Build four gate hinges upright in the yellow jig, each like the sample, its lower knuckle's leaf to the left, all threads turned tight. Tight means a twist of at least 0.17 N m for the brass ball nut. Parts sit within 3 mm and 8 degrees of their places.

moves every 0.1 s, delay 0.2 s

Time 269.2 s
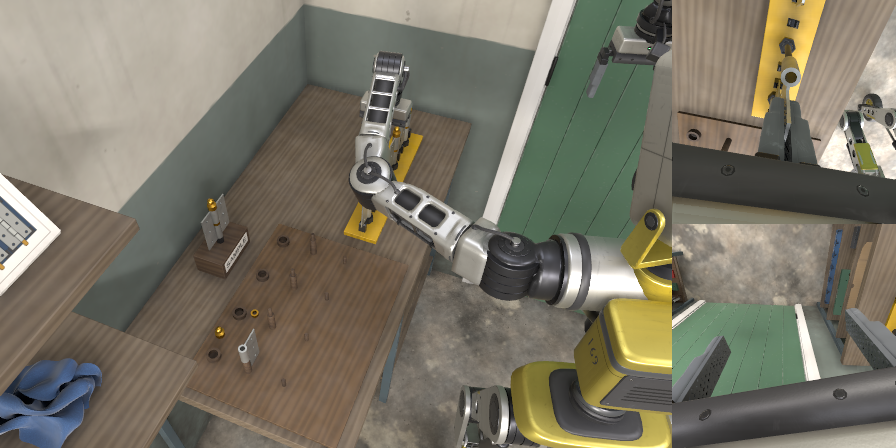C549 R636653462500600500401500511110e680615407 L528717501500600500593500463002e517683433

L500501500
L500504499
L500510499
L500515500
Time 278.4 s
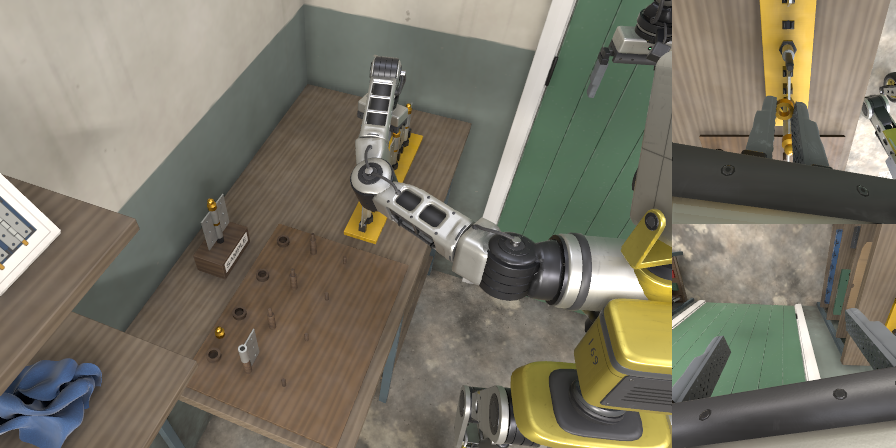C549 R636653462500600500401500511110e680615407 L528723504500600500582500443016e518684433

L500514501
hold
hold
L500500499
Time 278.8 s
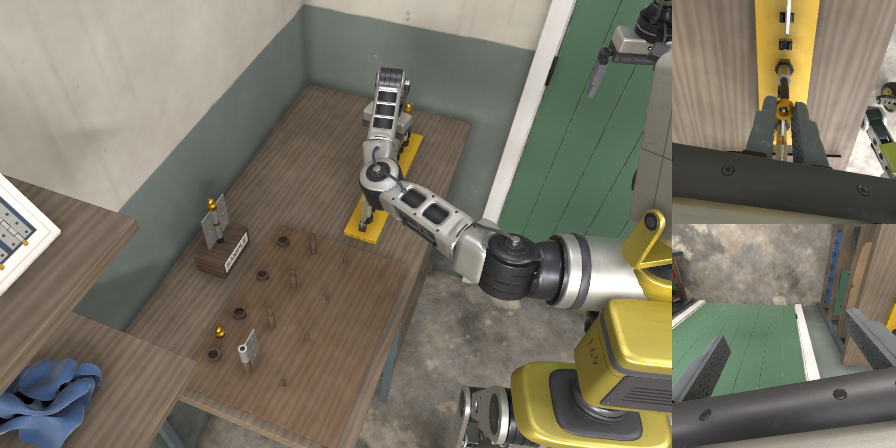C549 R636653462500600500401500511110e680615407 L530731507500600500584500446016e522687437

hold
hold
L500507500
L500514500
L500518500
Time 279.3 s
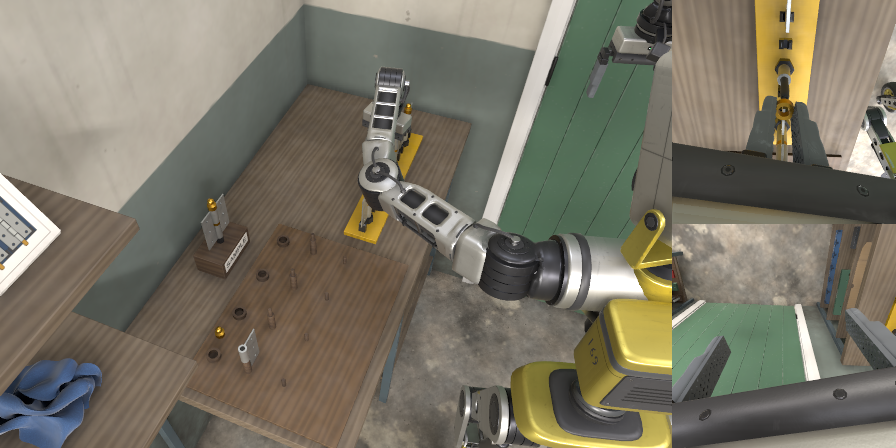C549 R636653462500600500401500511110e680615407 L530731507500600500584500446016e522687436

L500519500
L500526500
L500532500
L500528500501500500500
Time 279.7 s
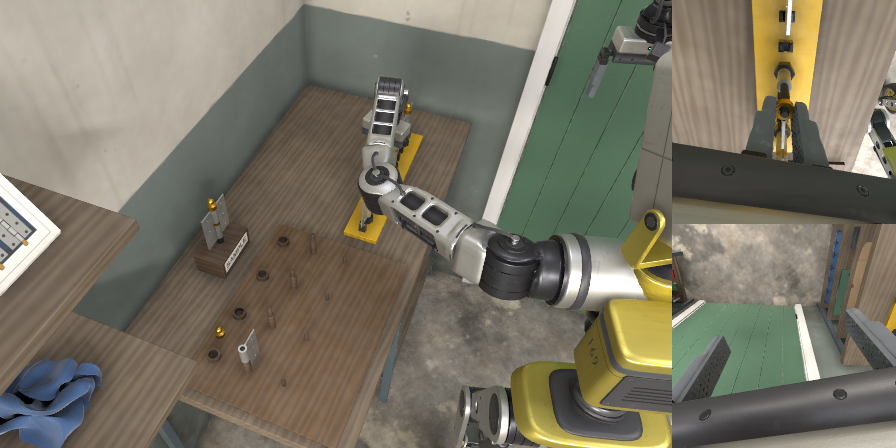C549 R636653462500600500401500511110e680615407 L530738507500600500584500446016e522690436

L500519500
L500509500
hold
hold
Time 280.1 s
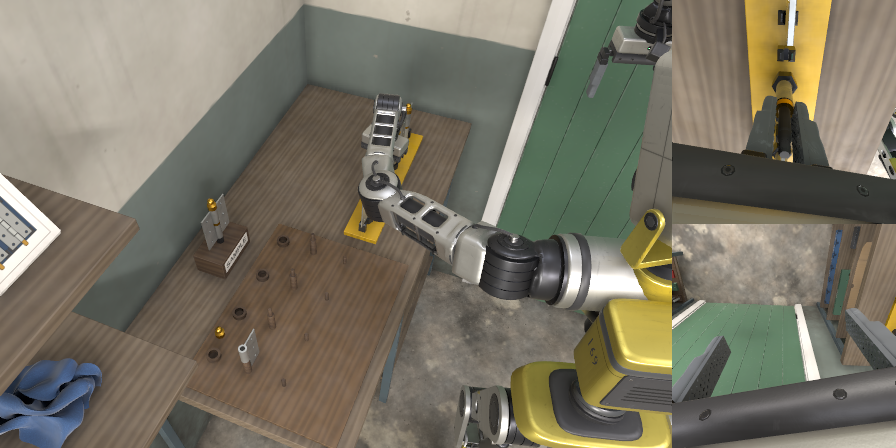C549 R636653462500600500401500511110e680615407 L530749507500600500584500446016e522694435

L500501500
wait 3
L500501500500500500518
hold
hold
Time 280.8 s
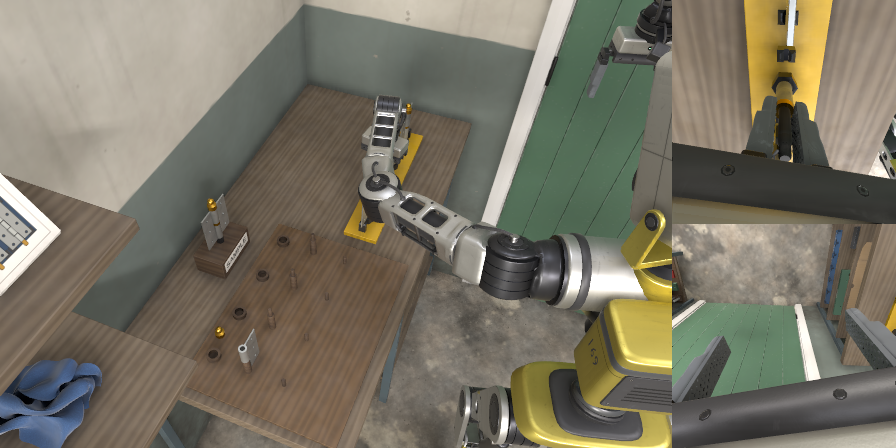C549 R636653462500600500401500511110e680615407 L530749507500600501584500446016e522694435

hold
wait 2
L500490500
L500478499
L498461496
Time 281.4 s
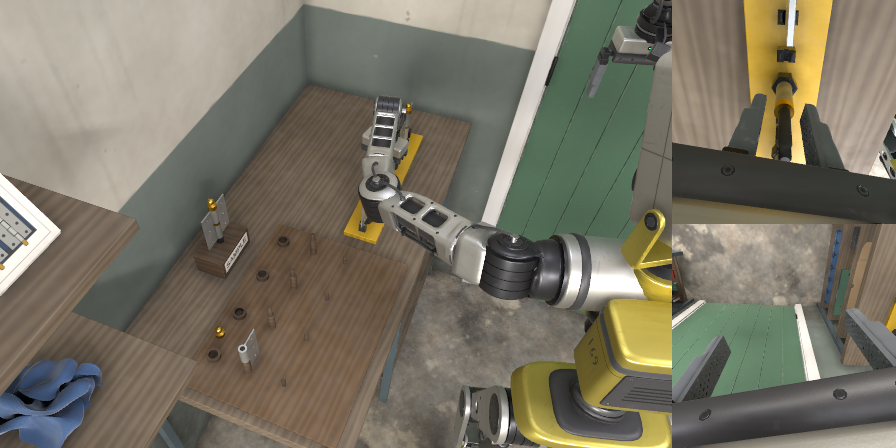C549 R636653462500600500401500511110e680615407 L530749507500600501584500446034e522695435

L494448490499500500510
L485449475499499500500
L476461459500498500500
L469481448500497500500
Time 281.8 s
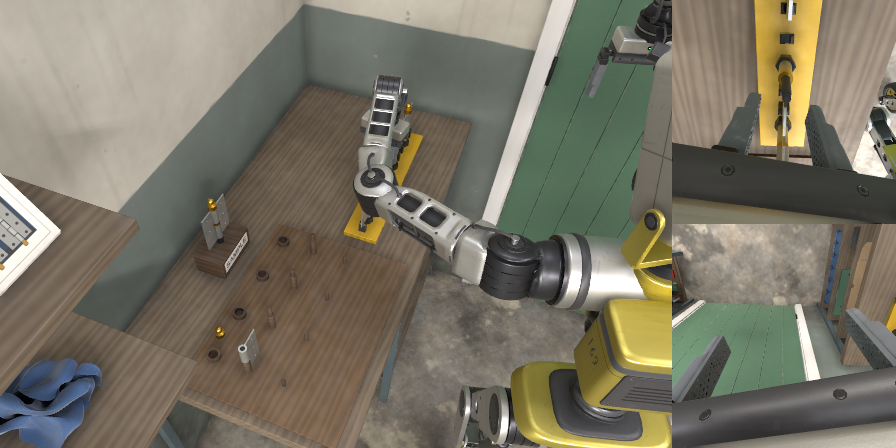C549 R636653462500600500401500511110e680615407 L528731504500600500584500446044e520689434

L466497443
L466505441499498500500
L466507441499497499500
L466507441499497499500
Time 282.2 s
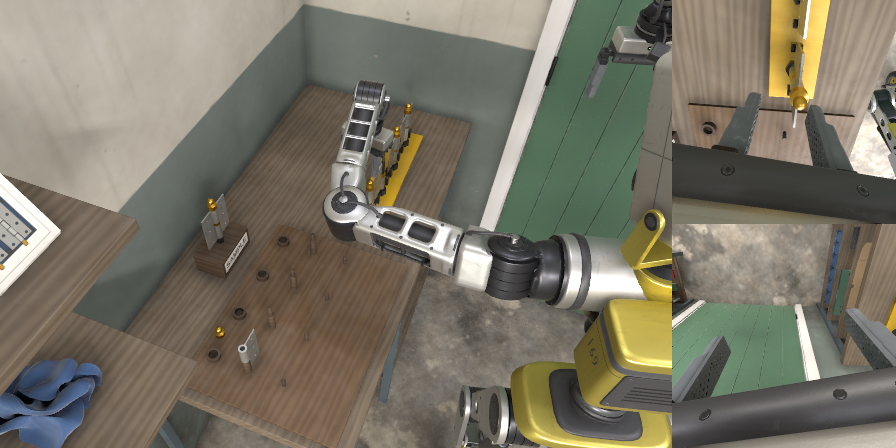C549 R636653462500600500401500511110e680615407 L515724482500600501586501449044e505685415

L465507440499498500500
L466507441500498500500
L466507441500497499500e503474442
L466507441499497500500e508478446
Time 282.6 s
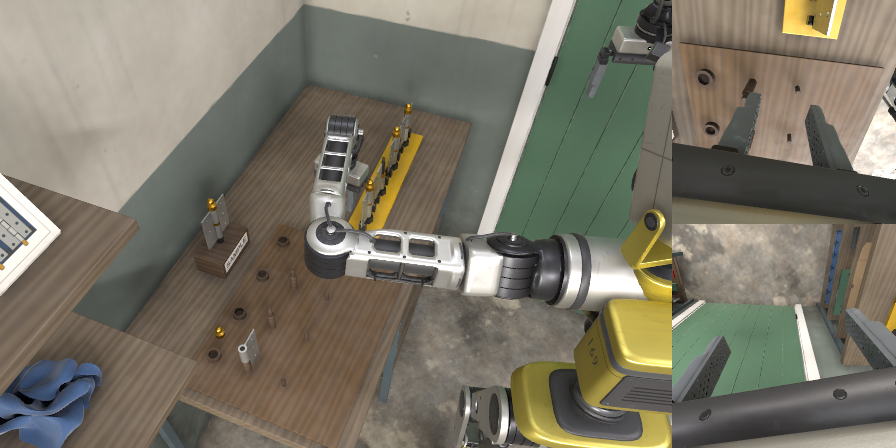C549 R636653462500600500401500511110e680615407 L500727456500600501588501452044e496675387

L466508442499497500500e511483452
L466507442
L466507442500498500500
L465507442500497500500
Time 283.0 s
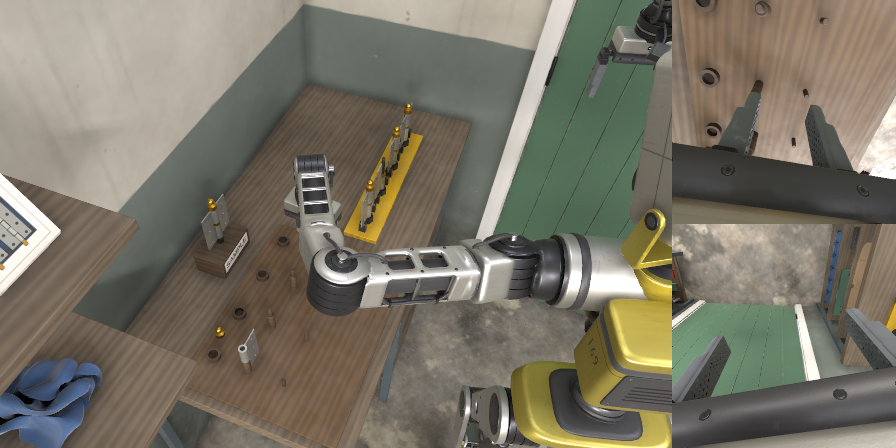C549 R636653462500600500401500511110e680615407 L485730431500600500590500456044e499665363

L465507442500497500500e515497469
L466507442499497500500e514502472
L467507442e513504476
L468507445500498500500
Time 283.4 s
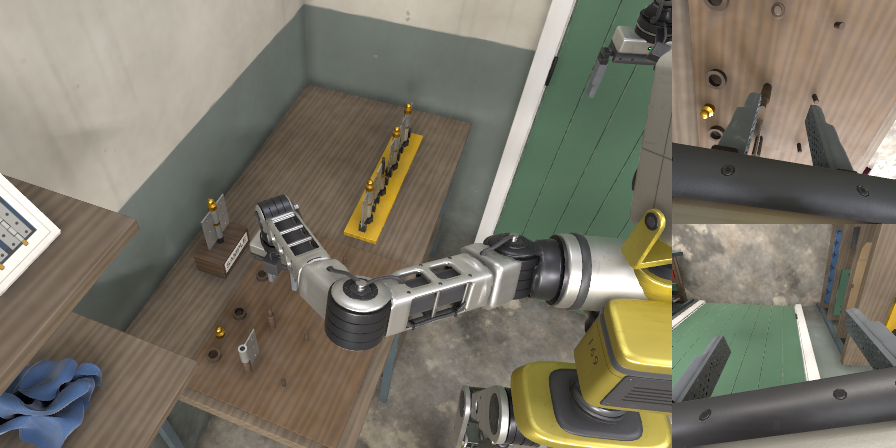C549 R636653462500600500401500511110e680615407 L470733406500600501591500459044e506661347

L472507452500498500500
L481511468
L491514484499499501500
L497510495
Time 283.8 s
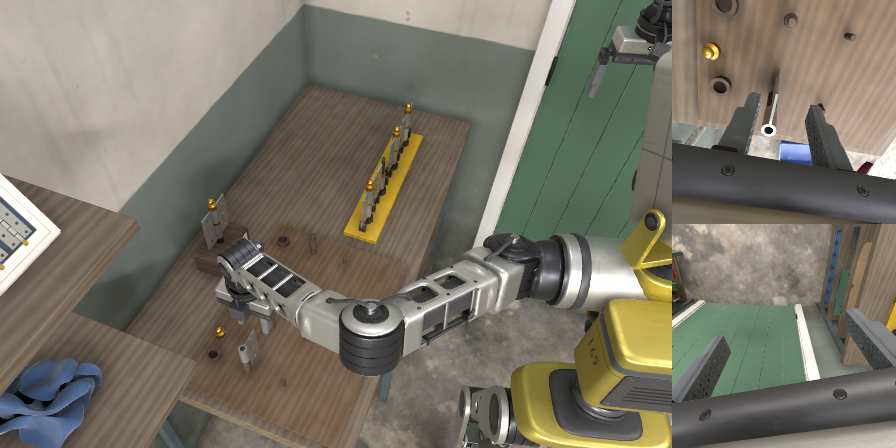C549 R636653462500600500401500511110e680615407 L457737384501600501592500462044e510663339

hold
L500501501500500500500
hold
L500502501
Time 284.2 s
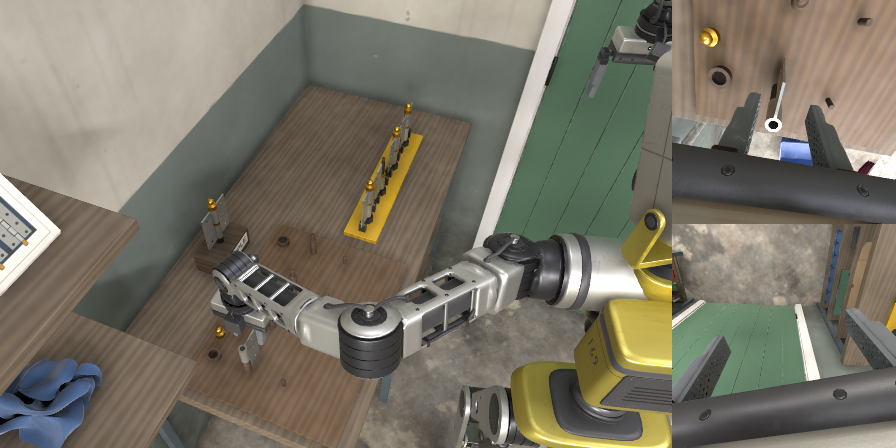C549 R636653462500600500401500511110e680615407 L456740381500600500593500463044e510664338

L498514502
L496528503500501500500
L497531502e493516506
L499526501
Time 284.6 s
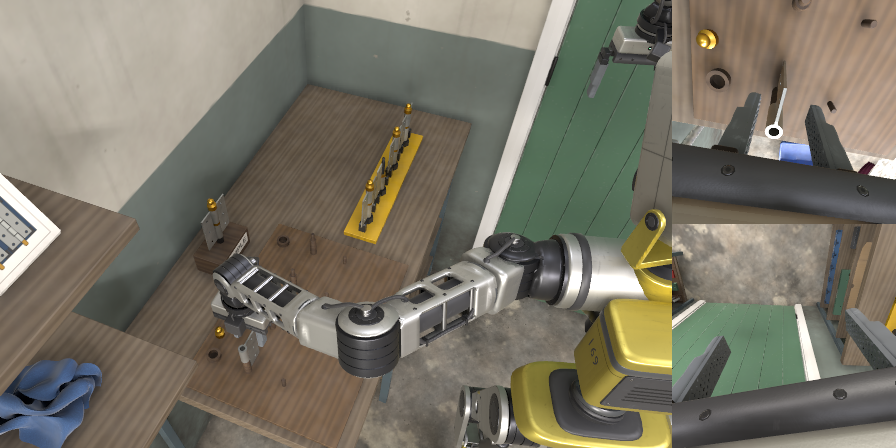C549 R636653462500600500401500511110e680615407 L455744382500600500593500462044e509665339

L500515500
hold
hold
L500499500500500500460
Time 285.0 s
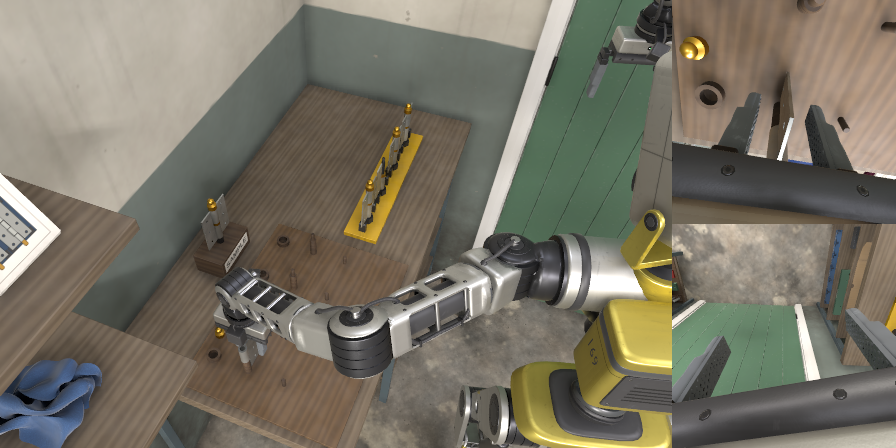C549 R636653462500600500401500511110e680615407 L455754382500600500592500462044e507670341

L500500500500500500460
L500500500500500500474
hold
hold
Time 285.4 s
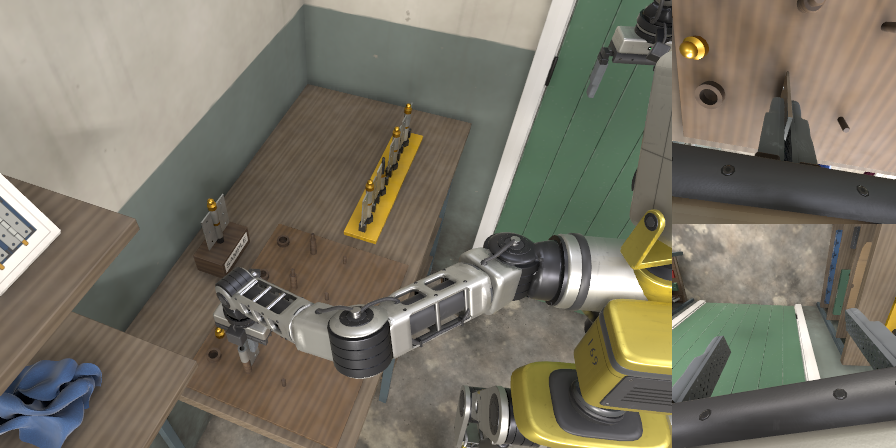C549 R636653462500600500401500511110e680615407 L455753382500600500592500462002e507670341

L500500500
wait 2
L500485500
L500468500
L500453499
L501445502e508482494
L507446513
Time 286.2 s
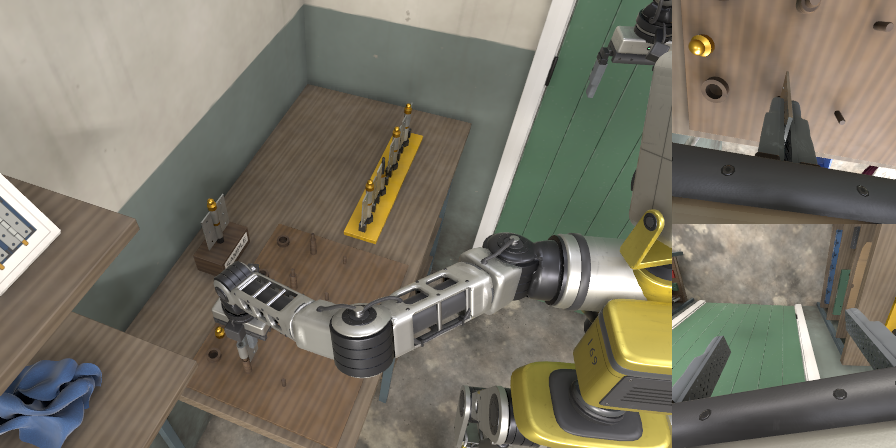C549 R636653462500600500401500511110e680615407 L455747382500600500592500462002e508667340

L515455526
L524471540
L529486550
L531493554e489497520
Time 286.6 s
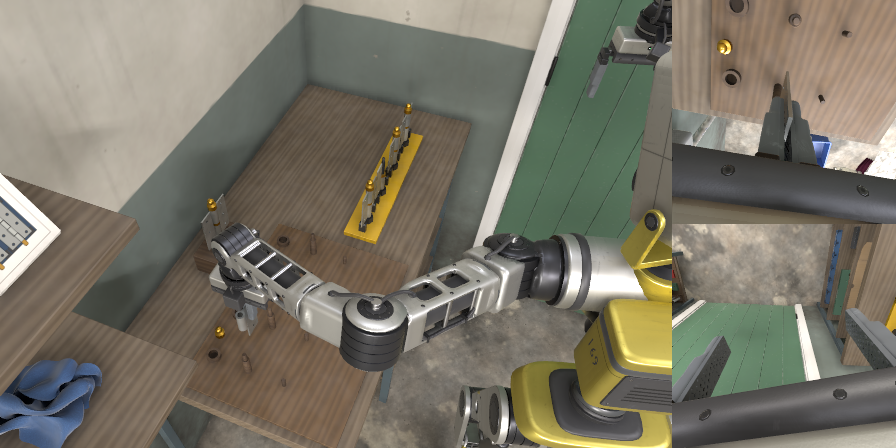C549 R636653462500600500401500511110e680615407 L458725388500600500592500462002e511659340

L531493555e487500523
L532493554e486501527
L532493554501499500500e485503532
L532493554e485506535
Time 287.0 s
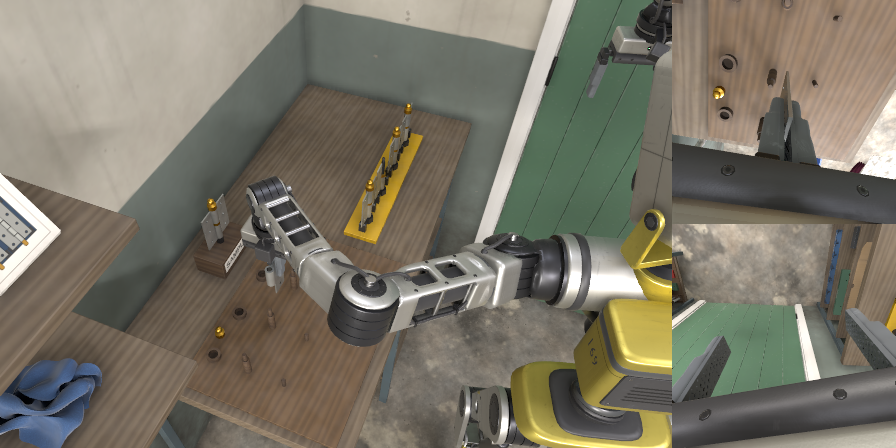C549 R636653462500600500401500511110e680615407 L471720410500600500592500462002e507656348

L531493555e485510539
L531493554e485517545
L532493554
L532493554
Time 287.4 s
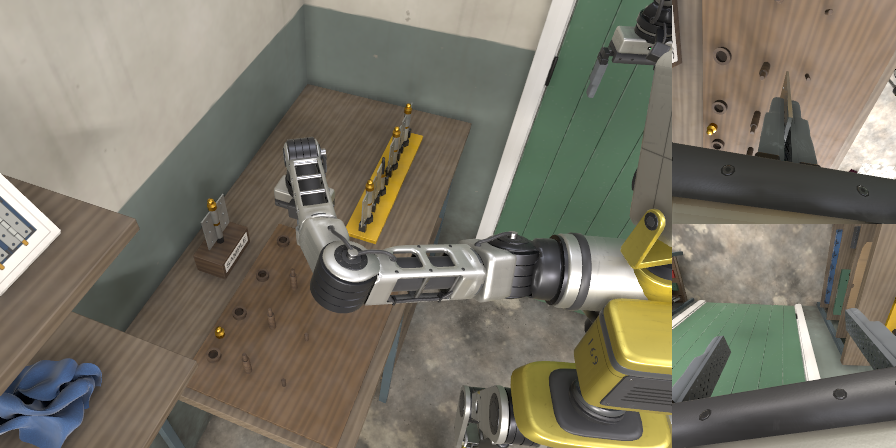C549 R636653462500600500401500511110e680615407 L485717434500600500593500462002e500659363

L531493554
L531493554500499500500
L531493555
L532494555e522533569
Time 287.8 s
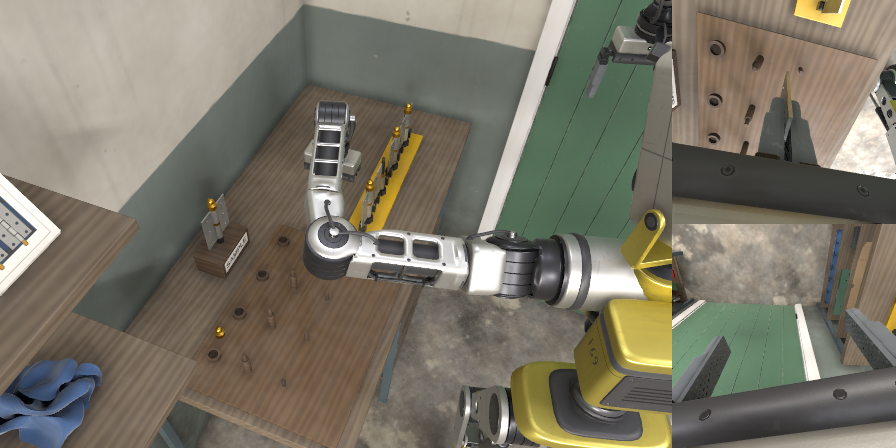C549 R636653462500600500401500511110e680615407 L499714457500600500593500462002e496672386

L534494555500500500500e526508561
L533492554e528492554
L532492554e530482548
Re500500500 L532493555e535476546
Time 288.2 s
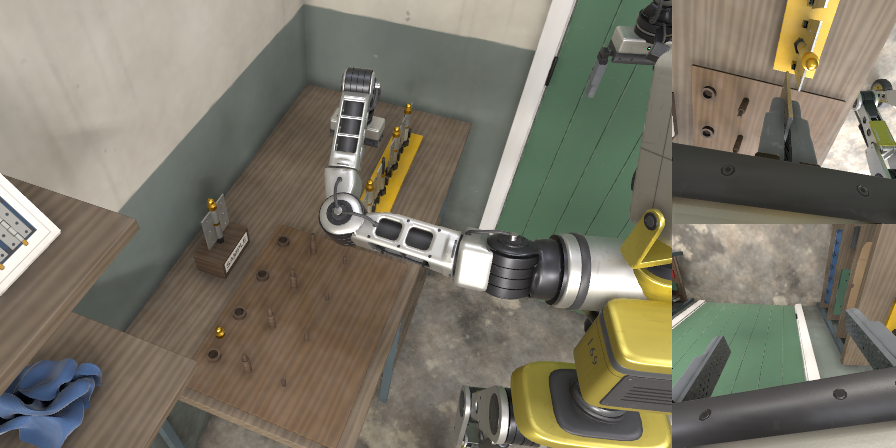C549 R636653462500600500401500511110e680615407 L513711480501600499593499464002e505685415

L530494554e542476544
L526506547
L520518537
L511523522
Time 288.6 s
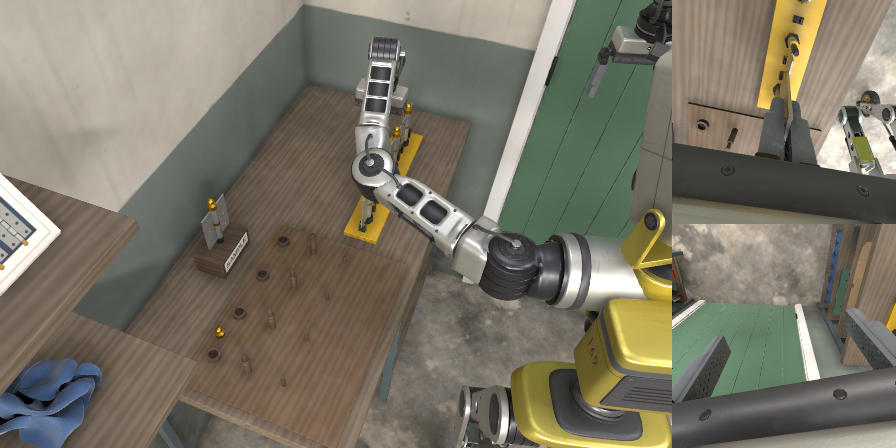C549 R636653462500600500401500511110e680615407 L527708504501600499593499464002e521677436

L503520509
L499512502
hold
hold
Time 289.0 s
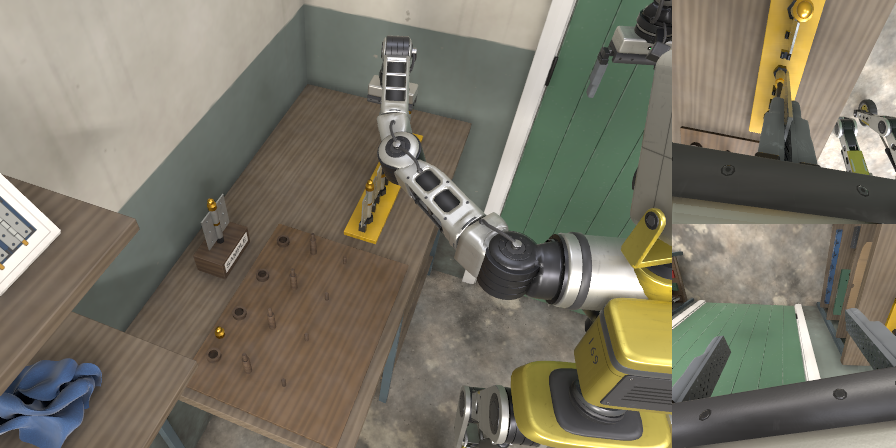C549 R636653462500600500401500511110e680614407 L533716514500600500593500464002e531677444

L501511499
L502523499
L501532500
L500534500
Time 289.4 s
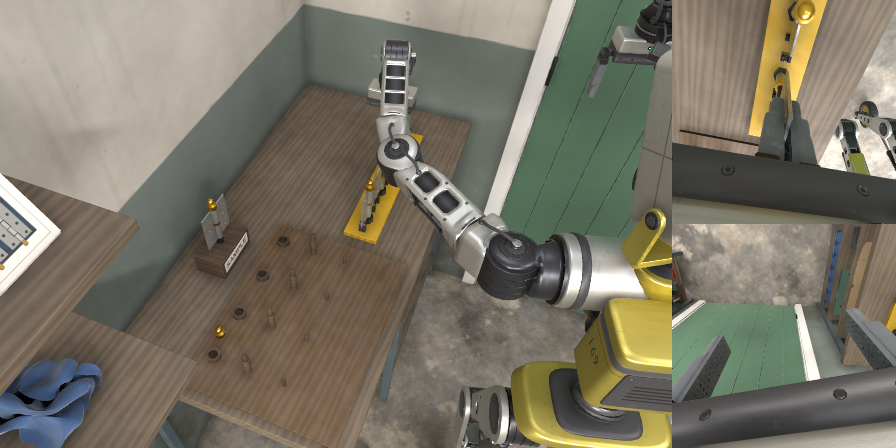C549 R636653462500600500401500511110e680614407 L533719514500600500593500464002e531678443

L500529500
L500521500
L500518500
L500519500
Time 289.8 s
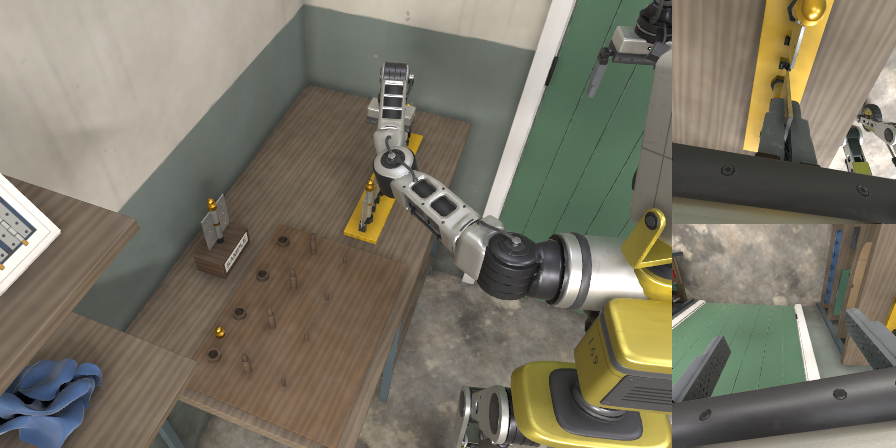C549 R636653462500600500401500511110e680614407 L533733514500600500593500464002e529685442

L500521500
L500522500
L500519500
L500514500
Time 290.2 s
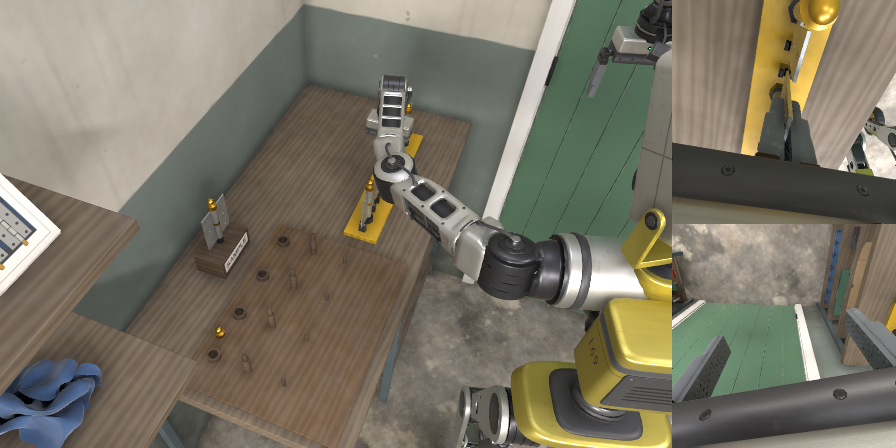C549 R636653462500600500401500511110e680614407 L533741514500600500593500464002e530688442

L500508500
hold
hold
hold
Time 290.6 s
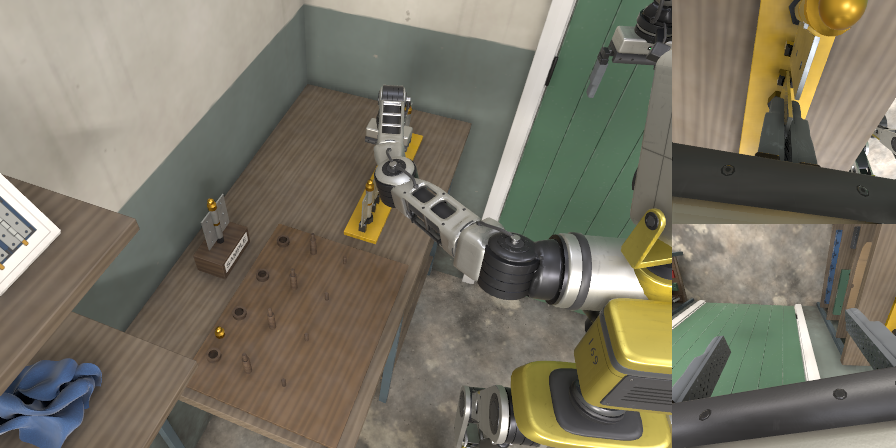C549 R636653462500600500401500511110e680614407 L533747514500600500593500464002e530691442

L500500500
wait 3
L500500500500500500516
hold
hold
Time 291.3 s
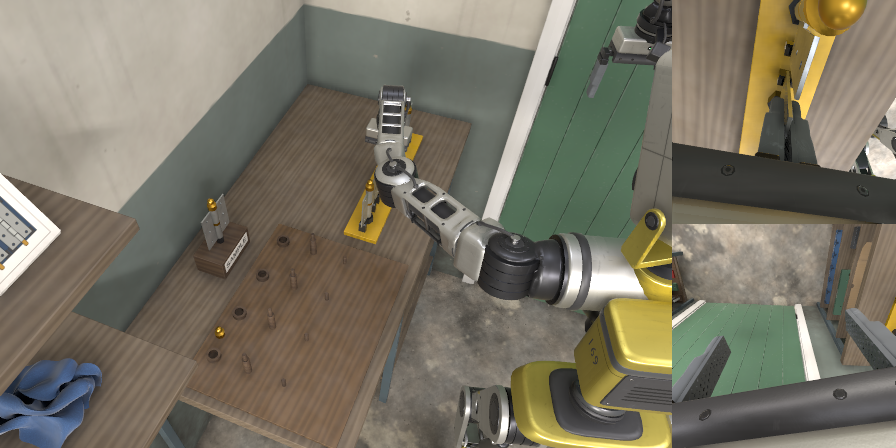C549 R636653462500600500401500511110e680614407 L533747514500600500593500464002e530691442

hold
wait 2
L500492500
L500482500
L500469500
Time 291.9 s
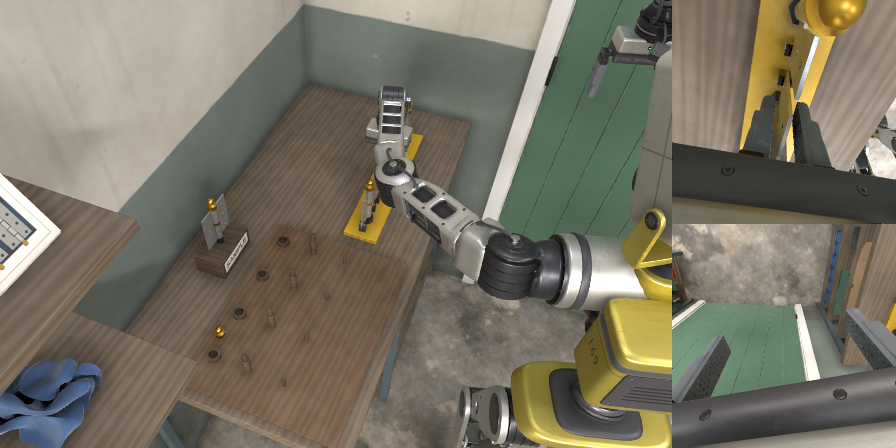C549 R636653462500600500401500511110e680614407 L533747514500600500593500464018e530691442

L499459498500500500527
L494450492
L487449484
L475465470
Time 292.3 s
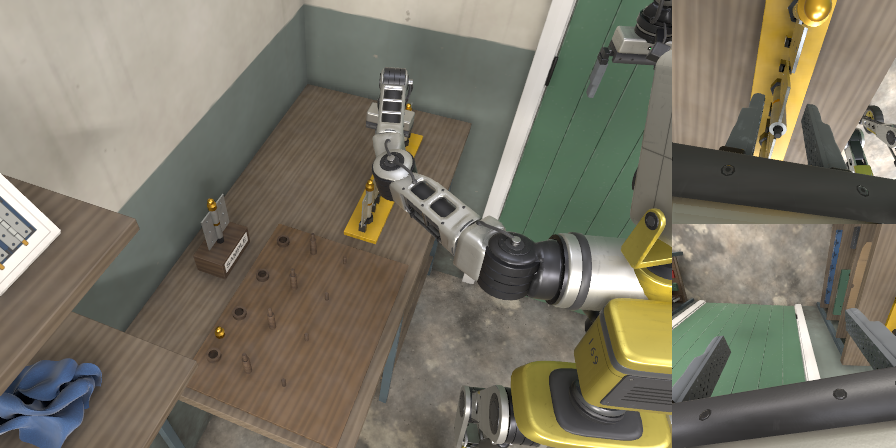C549 R636653462500600500401500511110e680614407 L533732513500600500593500463045e529686442

L465486458
L459503452
L459511450
L460514450
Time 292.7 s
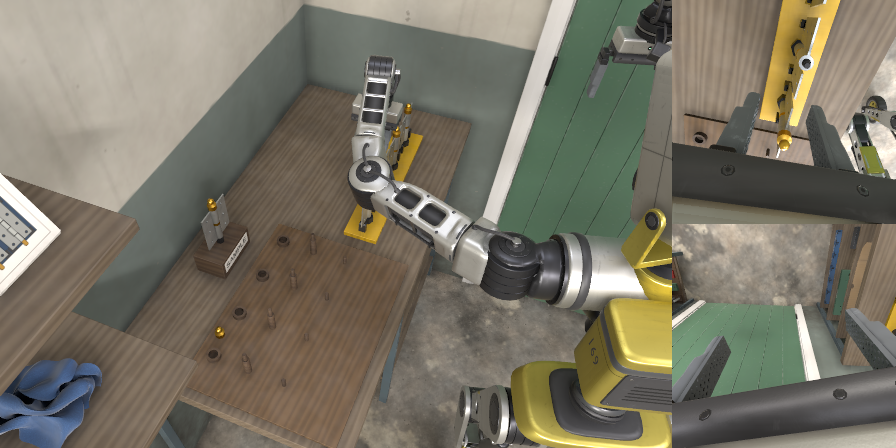C549 R636653462500600500401500511110e680614407 L521720499500600501593500463045e516681432

L459515451
L459515451
L460514451
L460513451500501500500
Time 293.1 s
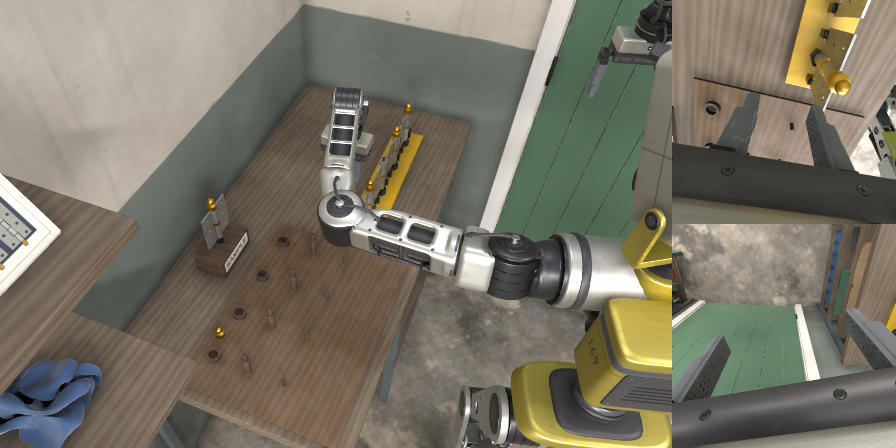C549 R636653462500600500401500511110e680614407 L503726478500600500593500463045e502682409

L459514451
L459514451
L460513451
L460513451e502487465
